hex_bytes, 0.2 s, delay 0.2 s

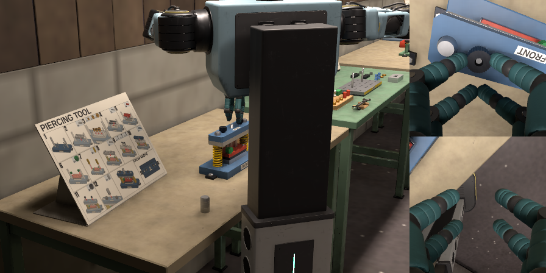R 317 367 1794, 0 100 0, 97 0 25, 34, tips 19 -25 131, 19 25 131, -19 25 131, -19 -25 131. L 98 509 1825, -1 100 -1, -24 -1 -97, 19, tips 19 18 130, 19 -17 130, -19 -7 127, -19 7 127. Base. Camera 665, 0 30 95, 100 1 0

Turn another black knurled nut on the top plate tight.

800800800800800800B1A8008008008008008008008008008008008007F97FB7F3800800800F4580187381E8007778348007E681180081B812800800800
